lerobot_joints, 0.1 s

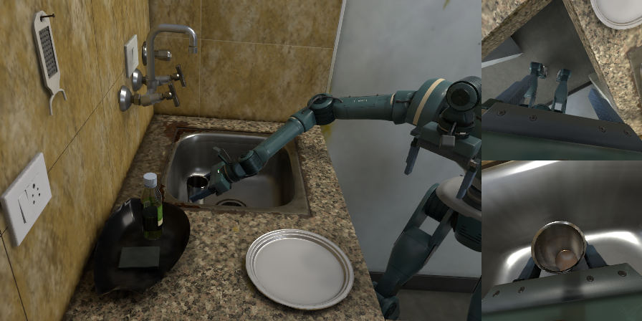R joints 41 70 -65 65 -159 33 -98, 520 -691 755, 57 -58 -58, -70 -71 1, 67. L joints 113 4 -82 92 -66 98 -89, 347 -63 1059, 0 0 -100, 0 -100 0, 110. Torso joints 319. Camera 1224 161 1554, -62 -58 -52, -71 70 7
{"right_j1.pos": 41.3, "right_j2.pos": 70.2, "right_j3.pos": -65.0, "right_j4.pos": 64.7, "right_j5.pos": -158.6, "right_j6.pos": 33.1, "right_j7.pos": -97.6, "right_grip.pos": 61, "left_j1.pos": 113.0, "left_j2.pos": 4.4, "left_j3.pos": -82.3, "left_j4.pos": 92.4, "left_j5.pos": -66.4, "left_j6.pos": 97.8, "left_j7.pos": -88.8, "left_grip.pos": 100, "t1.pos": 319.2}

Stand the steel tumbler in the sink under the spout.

{"right_j1.pos": 41.2, "right_j2.pos": 70.1, "right_j3.pos": -65.0, "right_j4.pos": 64.6, "right_j5.pos": -158.9, "right_j6.pos": 33.0, "right_j7.pos": -97.4, "right_grip.pos": 87, "left_j1.pos": 113.0, "left_j2.pos": 4.4, "left_j3.pos": -82.3, "left_j4.pos": 92.4, "left_j5.pos": -66.4, "left_j6.pos": 97.9, "left_j7.pos": -88.8, "left_grip.pos": 100, "t1.pos": 319.1}
